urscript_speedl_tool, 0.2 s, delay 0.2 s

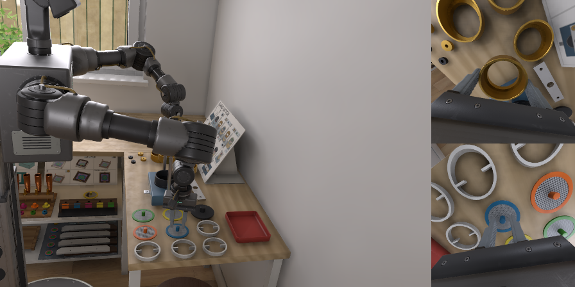R -38 764 1044, 0 100 0, -100 0 1, 29. L -125 700 1458, 0 100 0, 86 0 -51, 91. Base. Camera 1556, 5 39 92, 99 -13 0

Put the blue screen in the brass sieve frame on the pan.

speedl(in_tool([-0.001, 0.002, 0.013, 0.00, 0.00, -0.02]), a=5) # right
rq_move(255) # right
speedl(in_tool([-0.057, 0.198, -0.088, 0.00, 0.00, 0.00]), a=5) # left
rq_move(67) # left
set_base([0.000, 0.000, 0.00])
